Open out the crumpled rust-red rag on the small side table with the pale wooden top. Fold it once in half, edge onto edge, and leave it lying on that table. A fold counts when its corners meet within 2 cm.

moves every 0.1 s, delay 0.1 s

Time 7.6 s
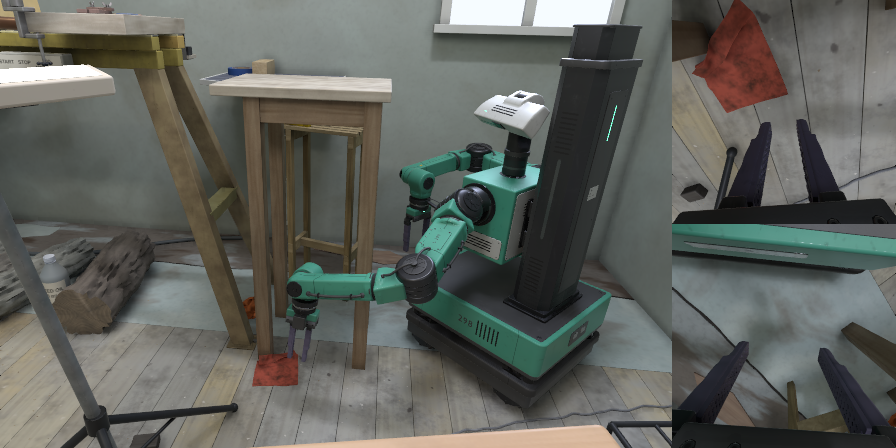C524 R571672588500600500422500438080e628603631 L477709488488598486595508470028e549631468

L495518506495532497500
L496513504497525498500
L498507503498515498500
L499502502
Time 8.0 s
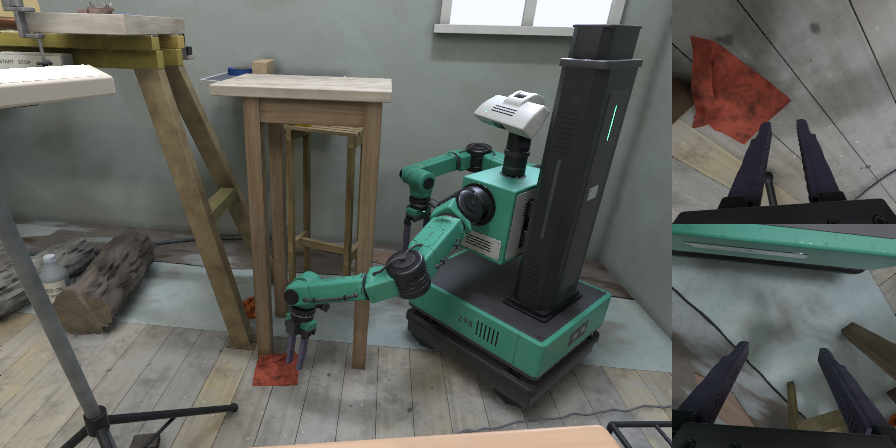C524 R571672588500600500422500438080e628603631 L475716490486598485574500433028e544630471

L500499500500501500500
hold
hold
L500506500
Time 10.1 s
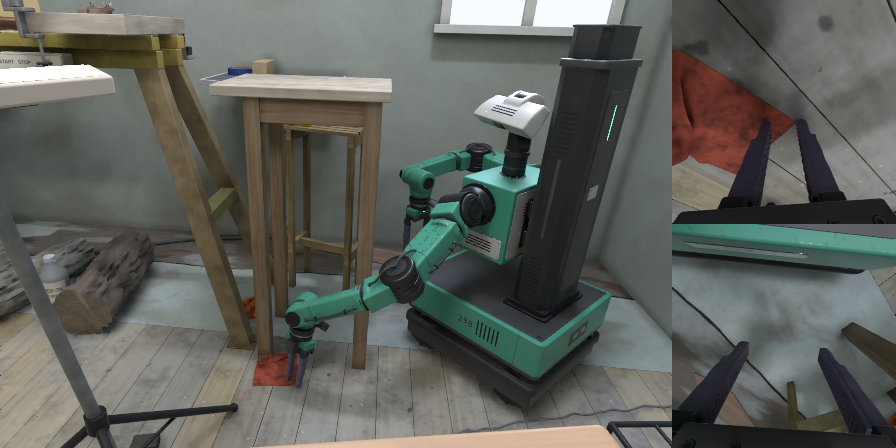C524 R571672588500600500422500438080e628603631 L475731490486598485573500431028e542637478

hold
hold
L501500500
L501501500
hold
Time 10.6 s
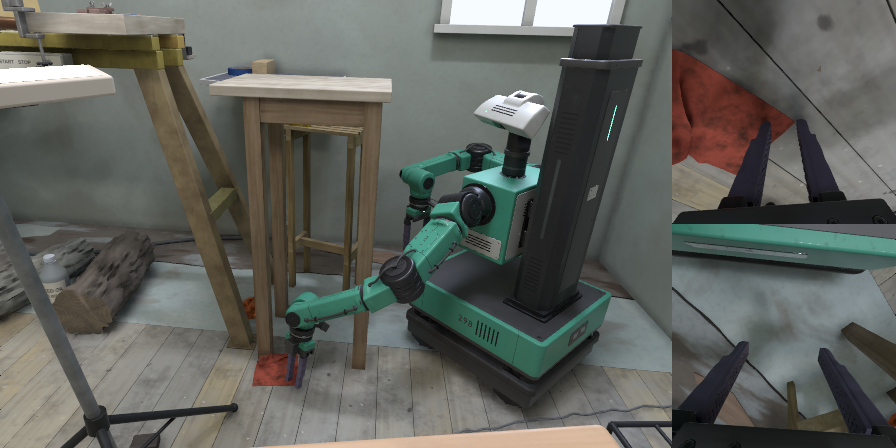C524 R571672588500600500422500438080e628603631 L475732489486598485573500431028e542637478

L500500500
hold
hold
hold
L500501500
hold
hold
L500501500500500500497
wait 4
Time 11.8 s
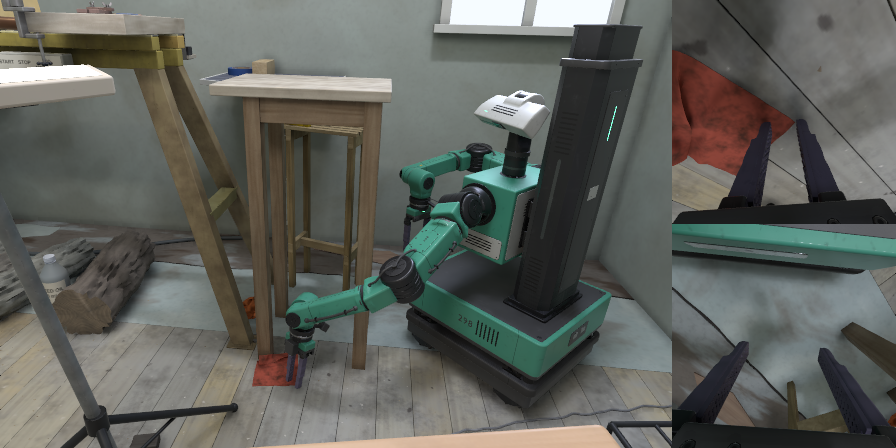C524 R571672588500600500422500438080e628603631 L475732489486598485572500431028e542638478

hold
L501501500500500500497
hold
L502501499500500500497
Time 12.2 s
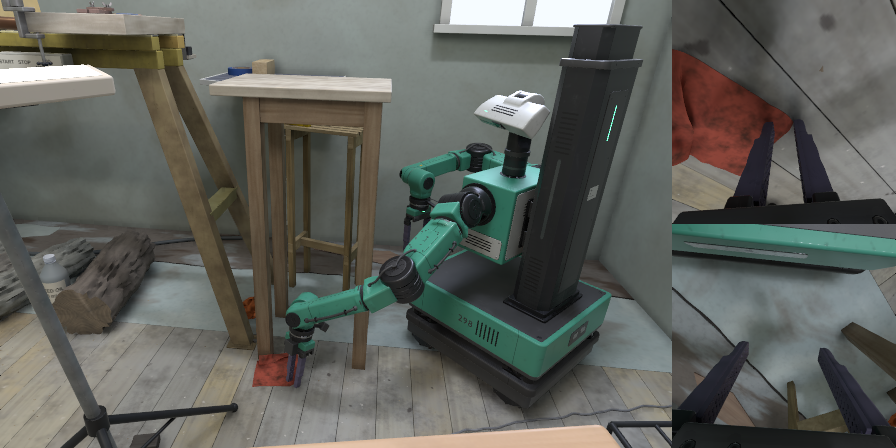C524 R571672588500600500422500438080e628603631 L474732490486598485572500431022e542638478

hold
L501501499500500500497
L501501499
L501501499499500500497
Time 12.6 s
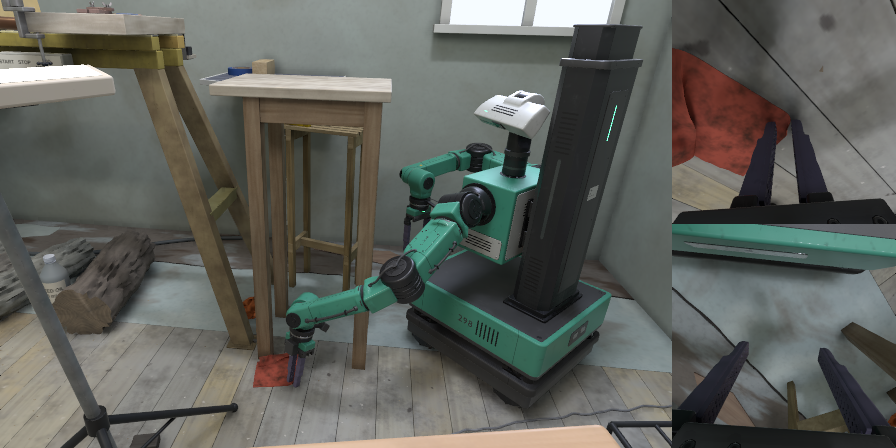C524 R571672588500600500422500438080e628603631 L474732490485598485572501431016e542638478

hold
L502501499500500500497
hold
L501501499500500499497
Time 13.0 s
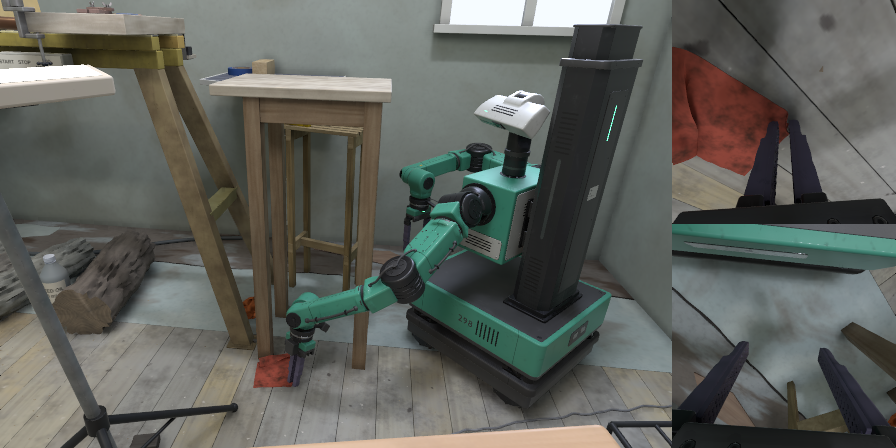C524 R571672588500600500422500438080e628603631 L474732490485598485572501431011e543638478

hold
L501501499499499500497
hold
hold
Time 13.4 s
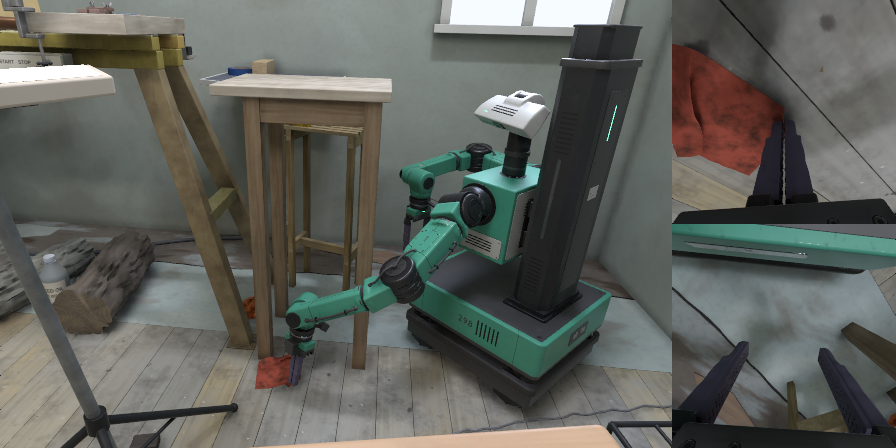C524 R571672588500600500422500438080e628603631 L474732490485598485573500431002e542638478

hold
hold
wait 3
L502487497e503495492
L503471495e504484484
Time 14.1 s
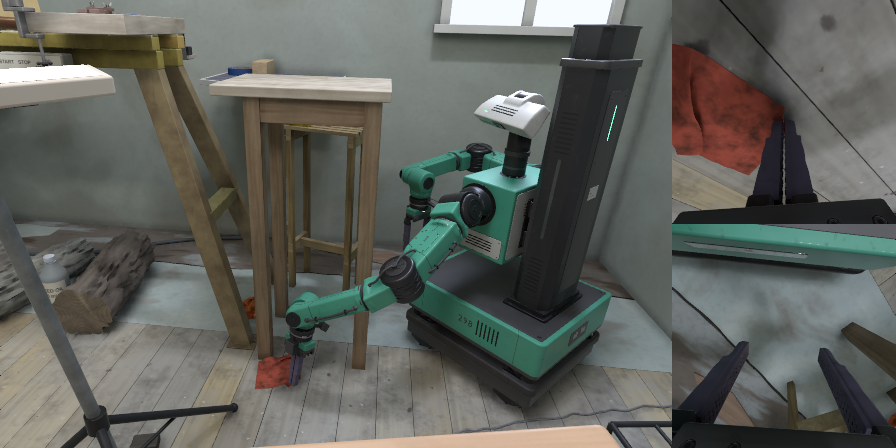C524 R571672588500600500422500438080e628603631 L474732490485598485573500431002e542638478

L502457494501498500500e505477481
L504452492501495500500e508478481
L505453489503485499500
L505457487506475499500e514498489
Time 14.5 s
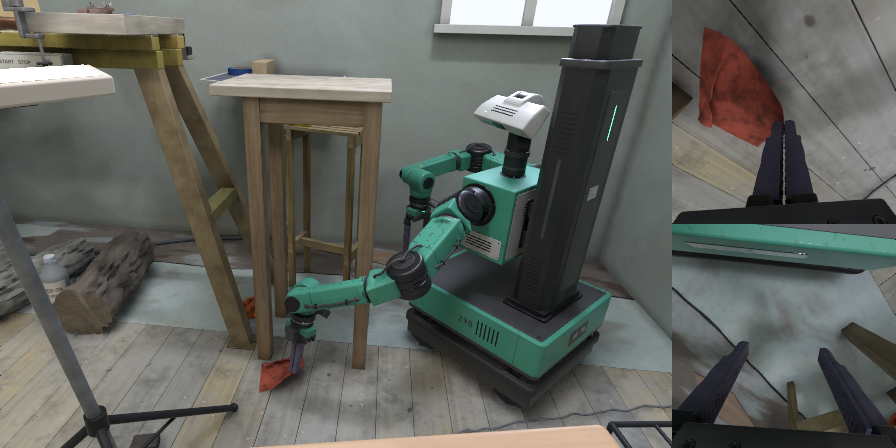C524 R571672588500600500422500438080e628603631 L476716487486598485575501434002e545629470

L506459485507471500500e515506492
L507460484507470500500e512500492
L506463486506469499500
L504468490505469499500
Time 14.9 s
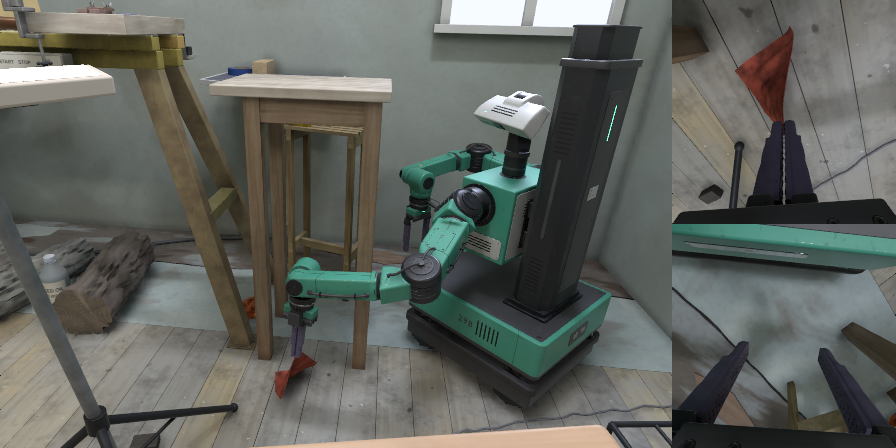C524 R571672589500600500422500438080e628603631 L478698481491599490594506467002e552629465

L503475493503469500500
L503480495502469500500
L502482496502469500500
L501482496503470500500
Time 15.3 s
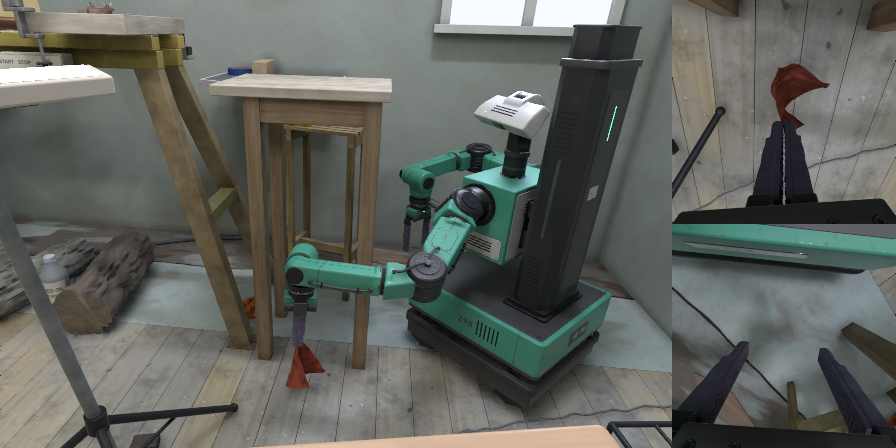C524 R571672588500600500422500438080e628603631 L479688478494600493600506507002e552628464

L501481497503470500500
L501481497502470499500
L501482497502470499500
L501482497502469500500
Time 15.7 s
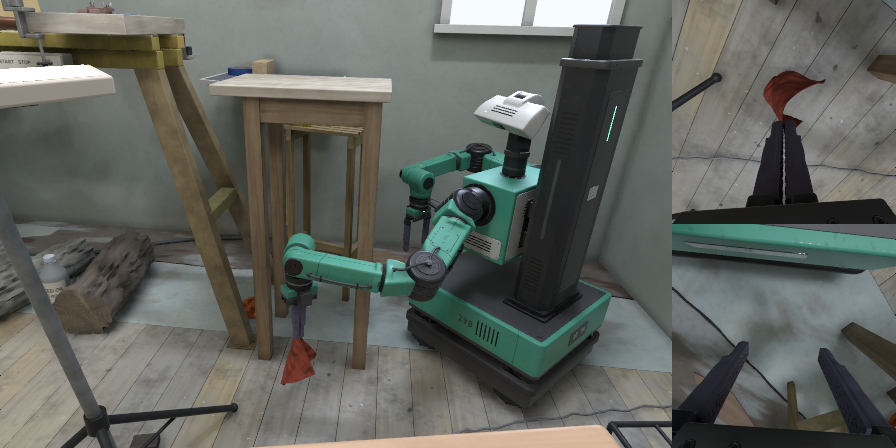C524 R571672588500600500422500438080e628603631 L480679476498600496583504555002e551627465

L501482498502469500500
L501483498502471500500
L501486498502477500500
L501489498501483500500
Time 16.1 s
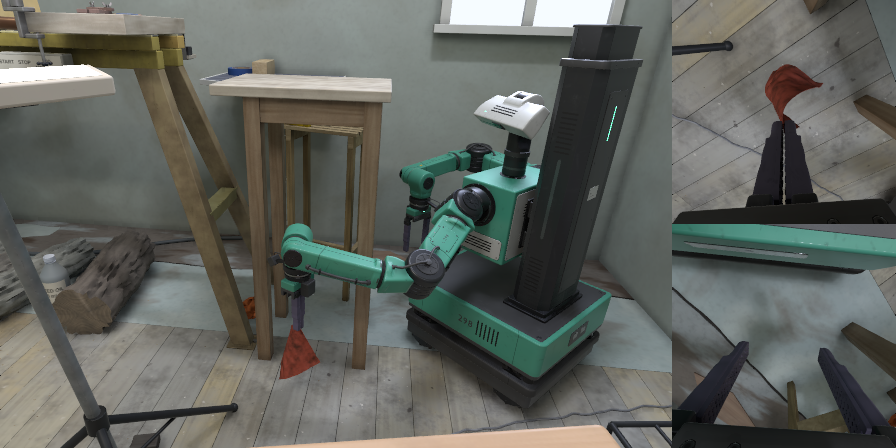C524 R571672588500600500422500438080e628603631 L480672475500600499551501586002e550627465

L501494499501491500500
L501497500500497500500
hold
L500499500
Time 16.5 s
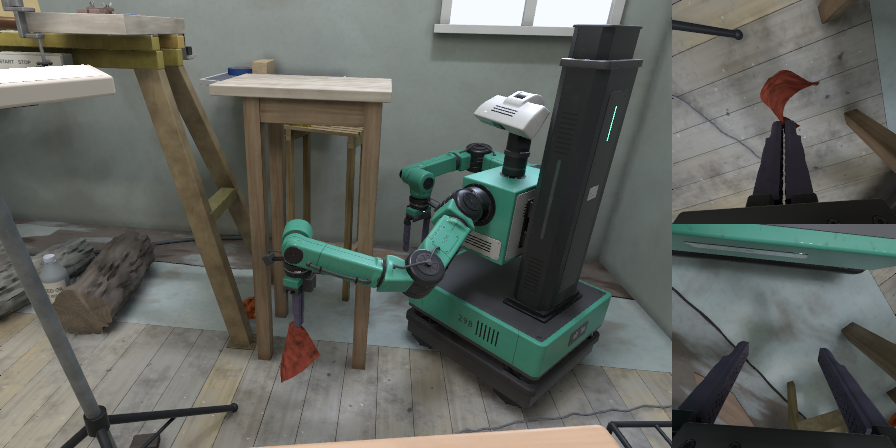C524 R571672588500600500422500438080e628603631 L480669475500600500536500593002e550626465

hold
hold
hold
hold
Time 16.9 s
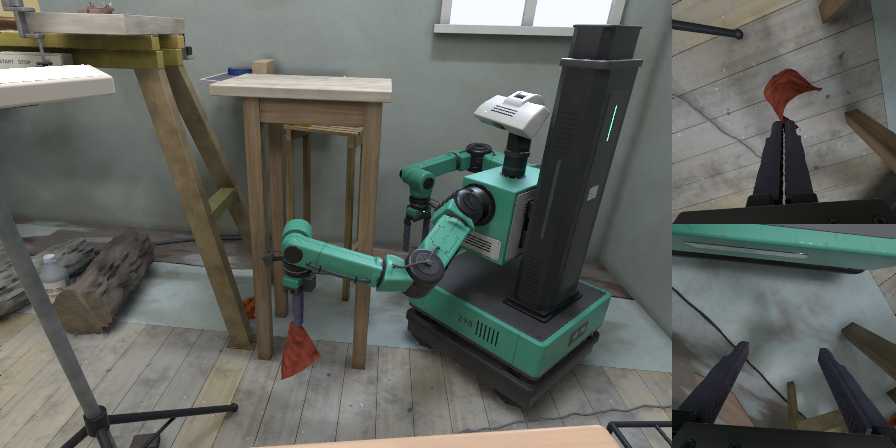C524 R571672588500600500422500438080e628603631 L480670475500600500537500593002e549626466

hold
hold
hold
hold
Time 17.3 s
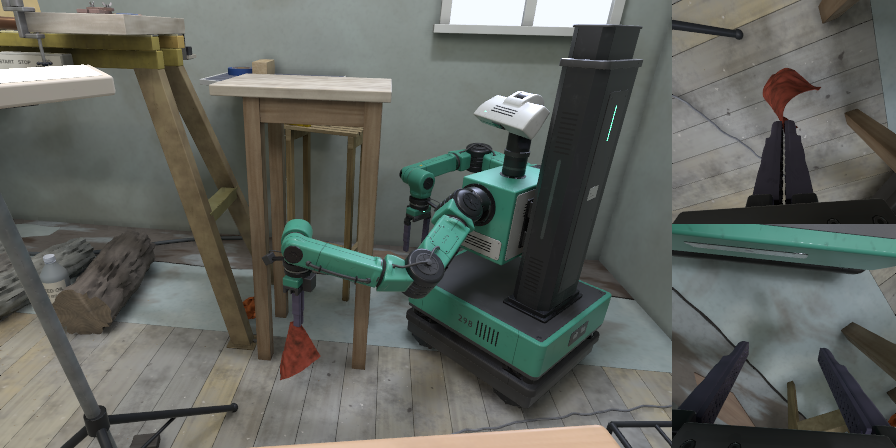C524 R571672588500600500422500438080e628603631 L480670475500600500537500593002e549626466

hold
hold
hold
hold
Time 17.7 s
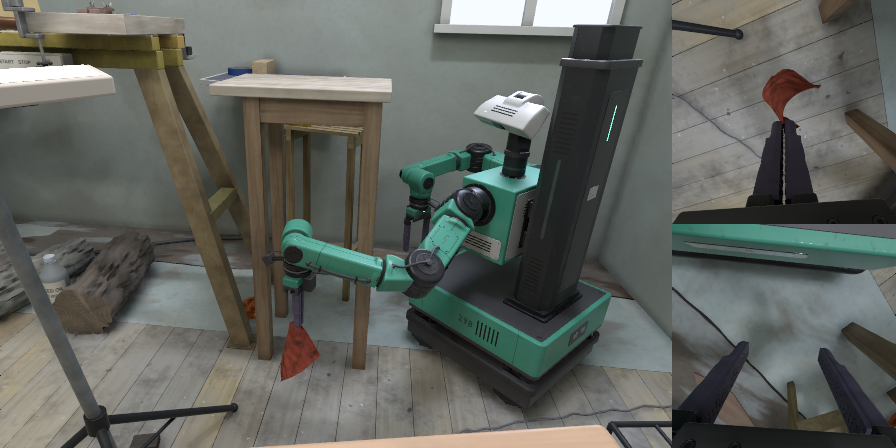C524 R571672588500600500422500438080e628603631 L480670475500600500537500593002e549626466

hold
hold
hold
hold
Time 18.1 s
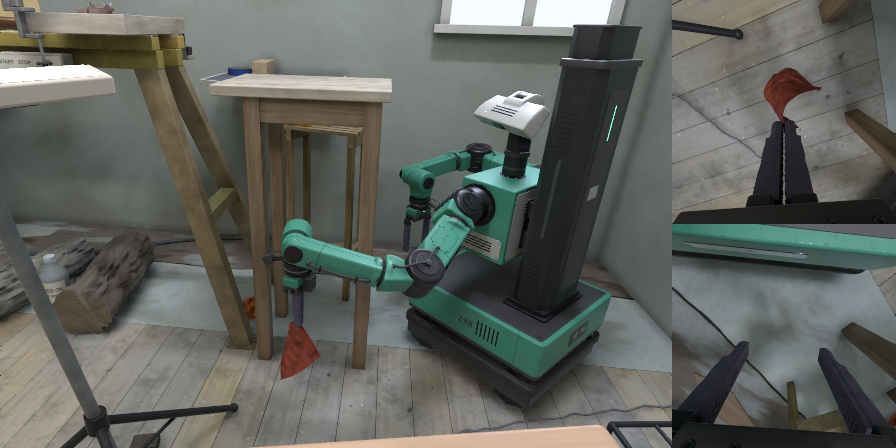C524 R571672588500600500422500438080e628603631 L480670475500600500537500593002e549626466

R500499500
R500497500 L500496500
R500493500e500494500 L500493500e500495501
R501490500e500489500 L501489500e500491501
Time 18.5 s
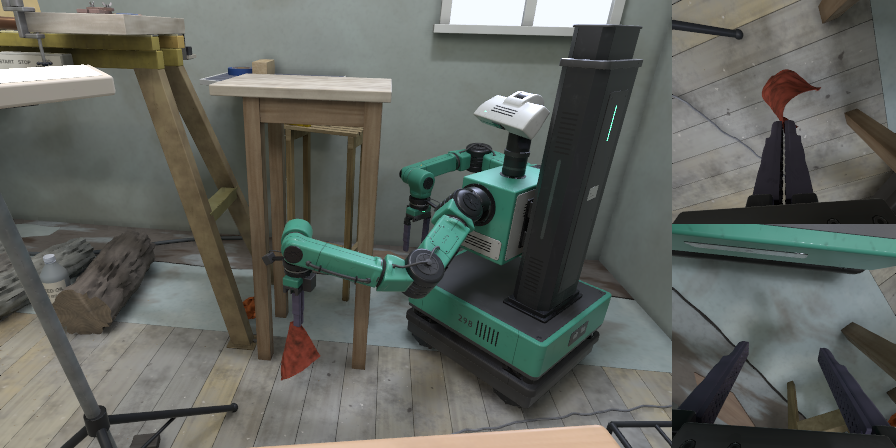C524 R571671588500600500422500438080e628603631 L480669475500600500537500593002e549626466

R501487500e500486500 L501487500e501487500
R500484500e500485500 L500484500e500485500
R500480500e499482500 L500480500e500482500
R500478500e500480500 L500477500e500480500
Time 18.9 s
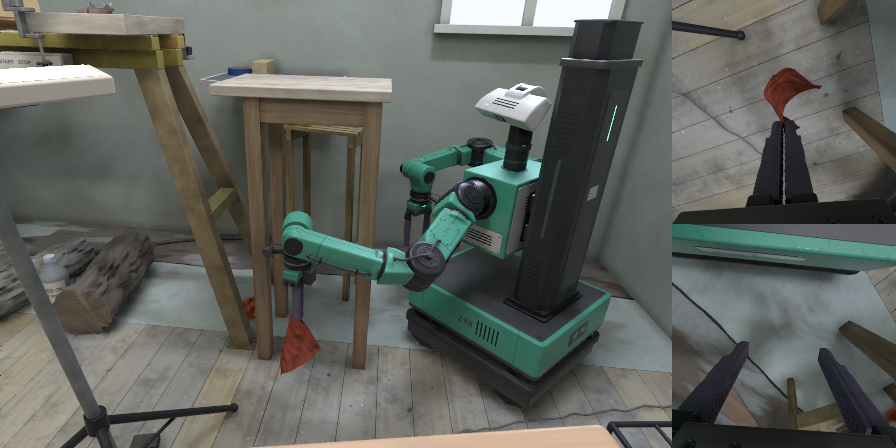C524 R571666589500600500422500438080e628597631 L480664475500600500537500593002e549621466

R501475500e500478500 L501475500e499479500
R501477500e500479500 L501476500e500479500
R500477499e500479500 L501476500e500478500
R500479500e499479500 L500478500e500479500
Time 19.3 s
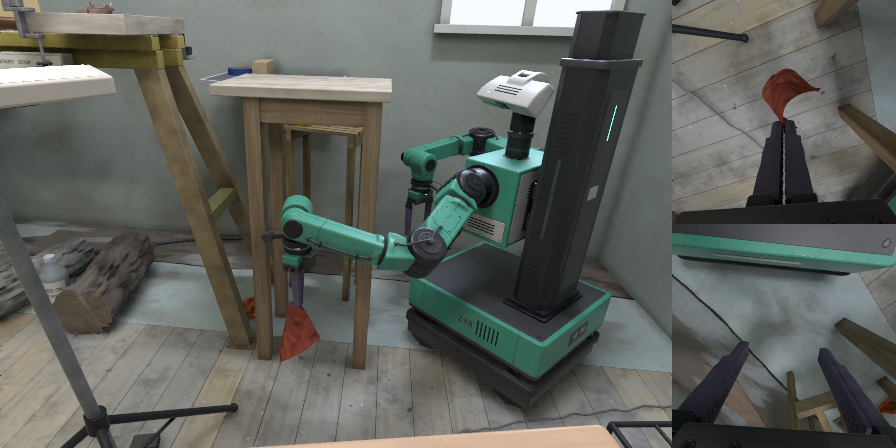C524 R571656589500600500422500438080e628588631 L480654475500600500537500593002e549612466

R500479500e500480500 L500479500e500480500
R501480500e500481500 L501480500e500481500
R501480500e500481500 L501480500e500481500
R501481500e499481500 L501481500e500481500
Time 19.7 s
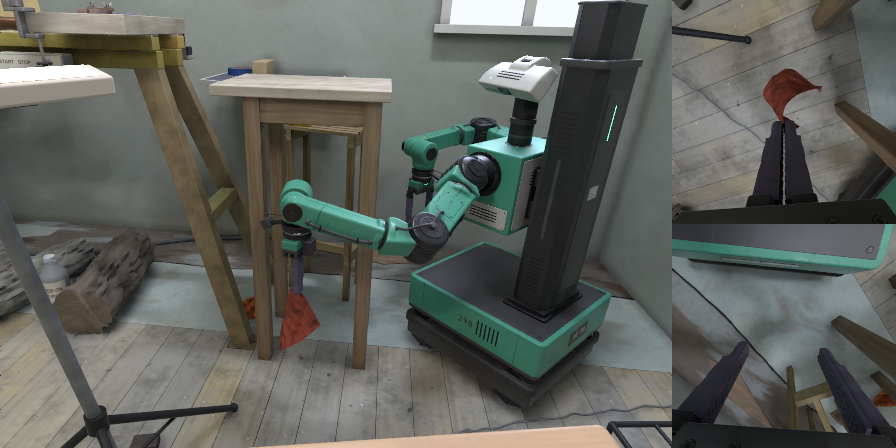C524 R571647588500600500422500438080e628579631 L480645475500600500537500593002e549603466

R500480500e499480500 L500479500e500480500
R500480500e499480500 L500479500e500480500
R501480500e499481500 L501480500e500481500
R501481499e500481500 L501480500e500481500
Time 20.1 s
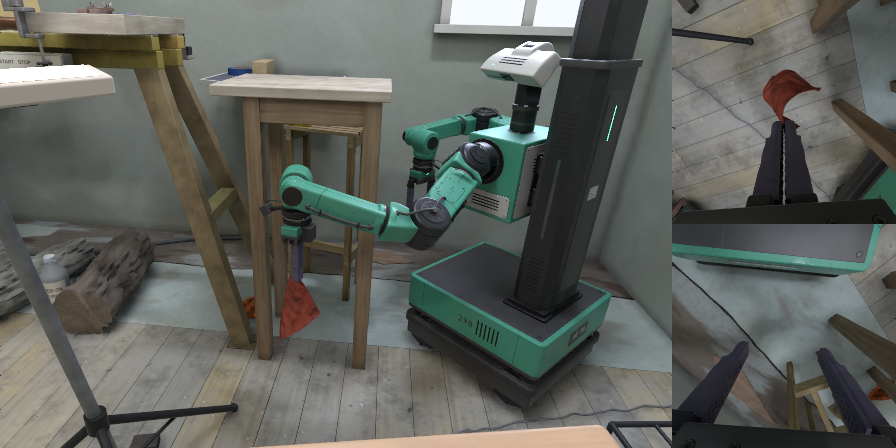C524 R571638589500600500422500438080e628571631 L480636475500600500537500593002e549595466

R500480500e499481500 L501480500e500481500
R500480500e499481500 L501480500e500481500
R501480500e500481500 L501479500e500481500
R501482500e500482500 L500481500e500482500
